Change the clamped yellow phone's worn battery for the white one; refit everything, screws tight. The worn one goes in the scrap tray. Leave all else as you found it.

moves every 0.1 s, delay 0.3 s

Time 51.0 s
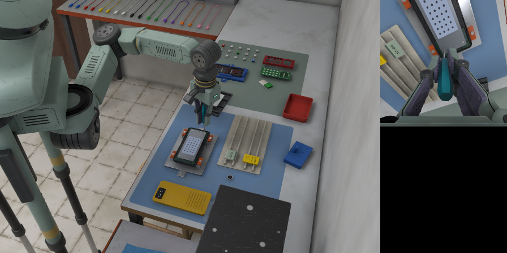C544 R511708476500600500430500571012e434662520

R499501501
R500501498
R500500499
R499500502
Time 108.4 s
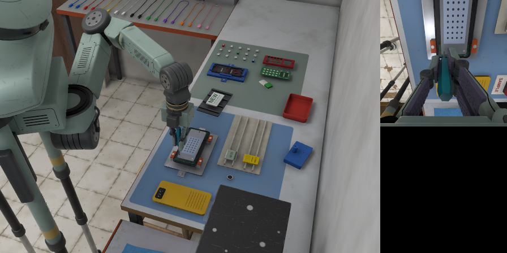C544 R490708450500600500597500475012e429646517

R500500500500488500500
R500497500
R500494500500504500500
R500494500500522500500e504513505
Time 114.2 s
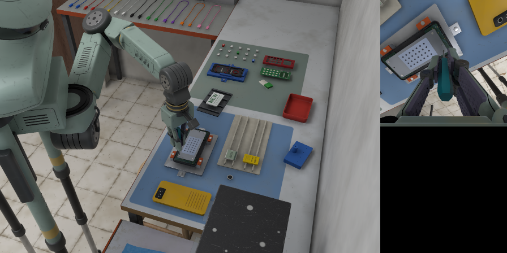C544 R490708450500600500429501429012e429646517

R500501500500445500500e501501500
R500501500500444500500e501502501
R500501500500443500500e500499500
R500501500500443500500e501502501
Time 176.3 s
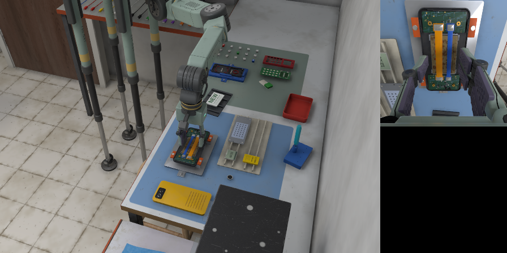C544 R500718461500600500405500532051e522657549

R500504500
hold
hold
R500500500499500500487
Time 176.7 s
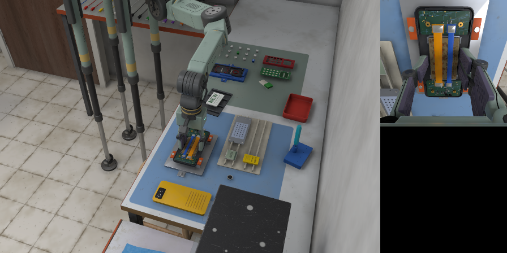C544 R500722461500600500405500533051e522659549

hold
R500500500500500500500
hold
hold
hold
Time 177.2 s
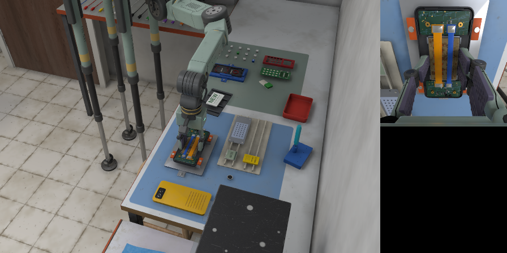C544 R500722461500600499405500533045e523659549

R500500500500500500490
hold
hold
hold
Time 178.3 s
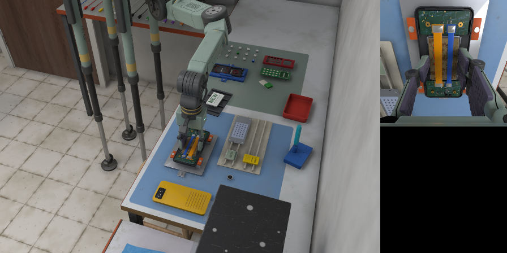C544 R500722461500600500405500533045e523659549

R500495500
R501494500
R504491502500499500500
R508489504500497500500
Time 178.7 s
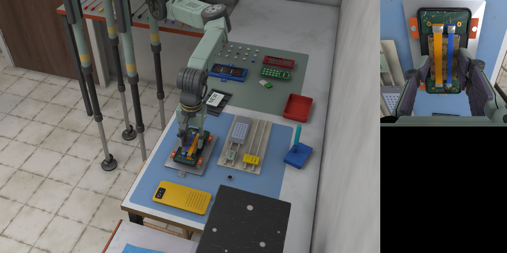C544 R500719461500600500405500532045e522658549

R516489508500493500500
R523491512500490500500
R529494516500488500500e518490518
R534495519500485500500
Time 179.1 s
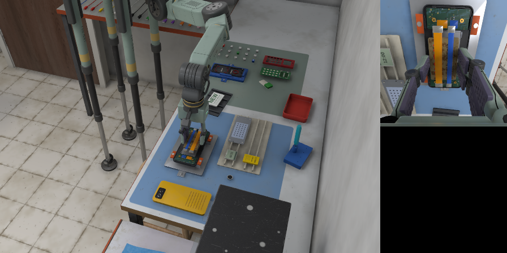C544 R504715463500600500404500528045e524656551

R541497522500482500500
R545499524501480501500
R548500526501479501500
R549500527501479500500
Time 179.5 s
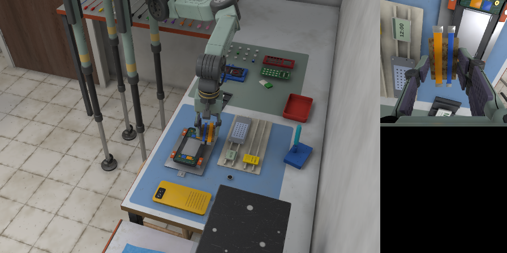C544 R516713470500600499401500510045e531653558

R549500527500479499500
R548500526500479500500
R548500526500479500500
R549499526500479500500
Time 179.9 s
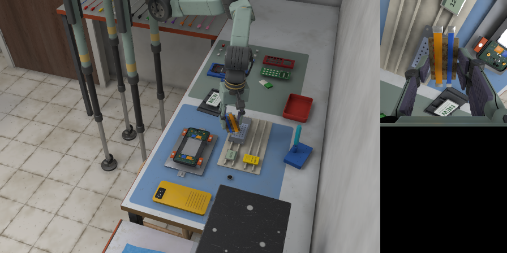C544 R536713481500600500402500479045e541651569

R549499526501479499500
R549500526501479499500
R550500527500478500500
R549500527500479500500
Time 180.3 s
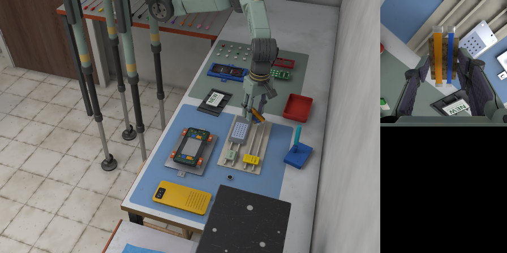C544 R559713493500600500415500447045e549650583

R547500525500480500500
R541501522500482499500
R537503520500483499500
R534504518500485499500
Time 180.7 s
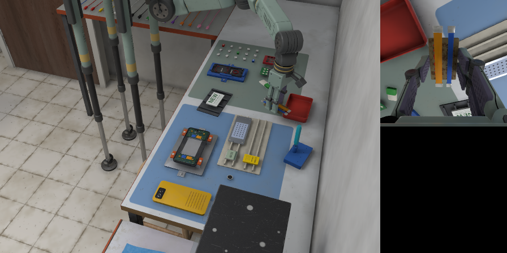C544 R578713503500600500433500426045e552650589

R529506515500488500500
R523508513500490500500
R516511509500493500500
R511511506500496499500
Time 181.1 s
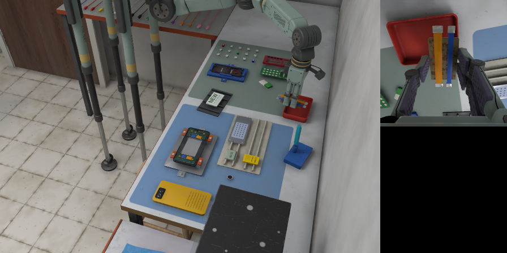C544 R593714511500600500452500412045e554652592

R506509503500498499500
R502507501
hold
hold
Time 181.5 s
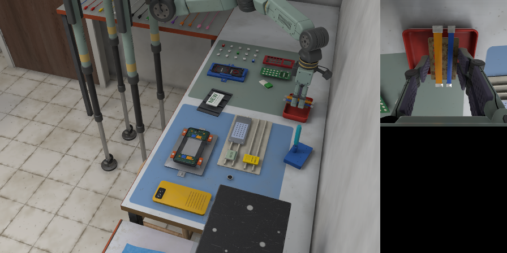C544 R600718514501600500460500408045e555655593

hold
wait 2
R502502501500499501500
R504505502
R503508501
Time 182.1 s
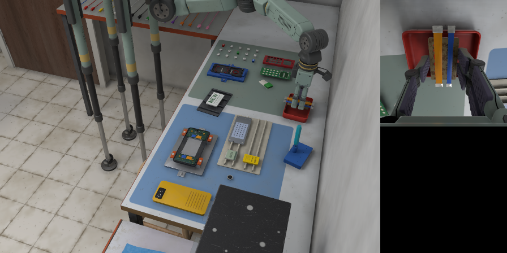C544 R600720514501600500461500408045e555656593

R501509500
R500508500
R500507500
R499507500
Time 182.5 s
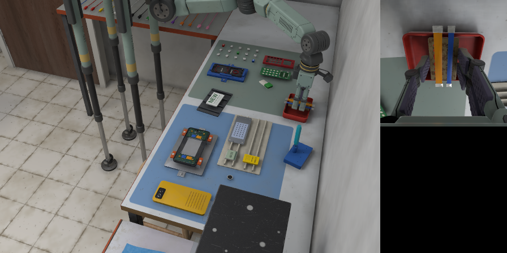C544 R601722515500600500461500408045e556657593

R498508501
R498508501
R499507501
R500504500
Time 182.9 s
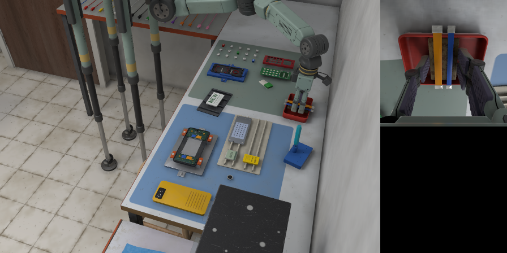C544 R601725515500600500461500408045e556659593

R500502500
hold
hold
R500500500
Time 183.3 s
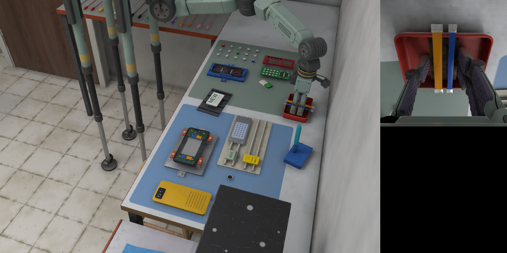C544 R600728515500600500461500408045e556660594

R500499500500500500512
hold
hold
hold
hold
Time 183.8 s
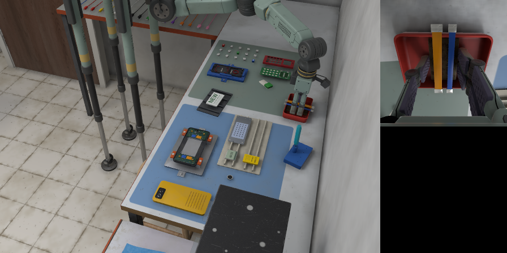C544 R600728515500600500461500408046e556659594

hold
R500495500
R500489500
R500481500
R498477500500502500500
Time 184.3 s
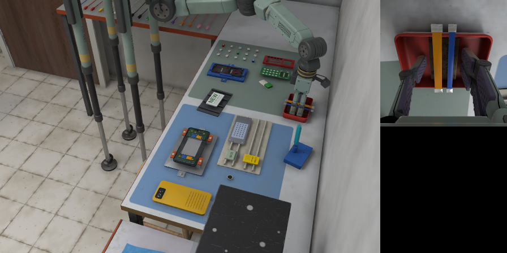C544 R600727515500600500461500408057e556659594

R489479502500507500500
R479484504500512500500
R466489505500520500500
R457493506500526500500
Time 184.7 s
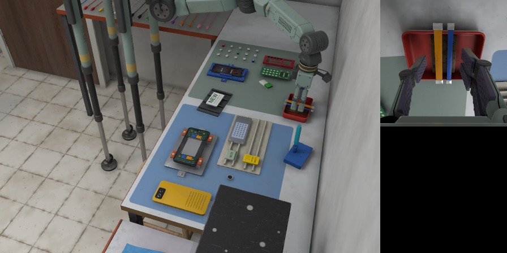C544 R600720515500600500460500408057e556656594

R449497508500531500500
R446498509500533501500
R446500509501533501500e504501518
R445500508501534501500e504505515
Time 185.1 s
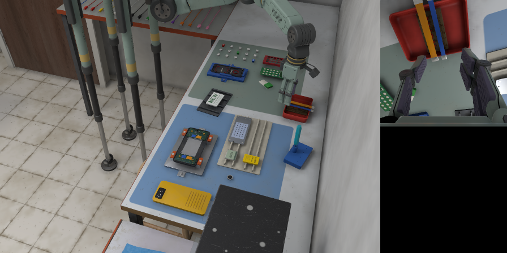C544 R587715517501600499438500422057e556650602

R445500508501534501500
R445500508500533501500
R446501508500533501500
R446501508501534501500
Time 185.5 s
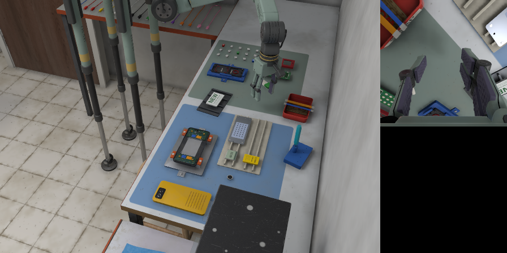C544 R564715521501600500408501460057e557648611

R449502507501531501500
R454504507500527501500
R465506505500522501500
R474507504500517501500
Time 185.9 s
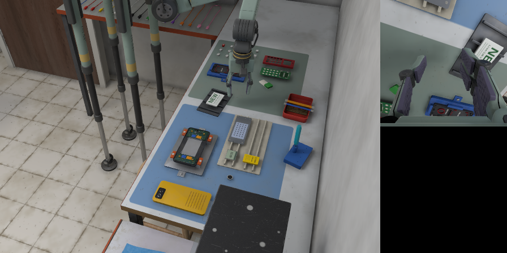C544 R542715525501600500400501508057e557648614

R483507502500510501500
R491507501500505501500
R496505500
hold
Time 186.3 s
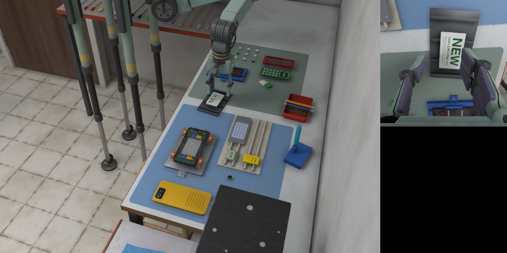C544 R525718528500600499409501542057e558649611

hold
hold
R500503500
R500507501
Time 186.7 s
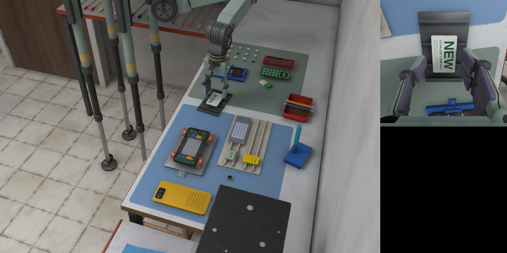C544 R523719528500600499411500545057e558650611

R500512501
R500514501
R500512500
R500508500
R500504500
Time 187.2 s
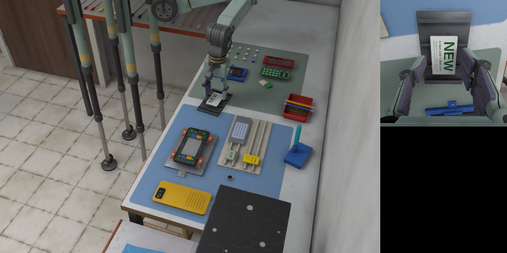C544 R523722528500600499411500545057e558651611

hold
hold
R500500500500500500481
hold
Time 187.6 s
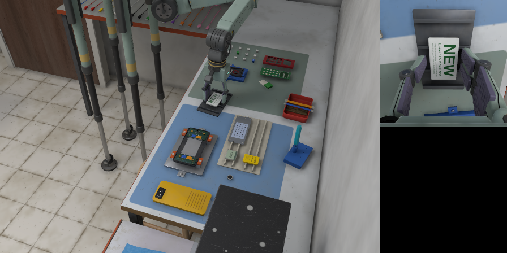C544 R523726528500600500411500545057e559653611

hold
hold
hold
hold
hold
